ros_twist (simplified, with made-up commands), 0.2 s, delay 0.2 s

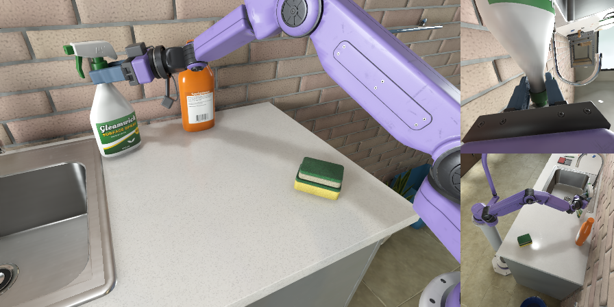R 678 336 1108, 41 89 -19, -91 41 0, 32. Camera 25 329 1305, 74 -36 -57, -43 -90 2

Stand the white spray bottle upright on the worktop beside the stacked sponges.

twist: {linear: {x: -0.009, y: -0.035, z: 0.016}, angular: {x: 0.01, y: 0.00, z: 0.03}}
gripper: {position: 0.000}
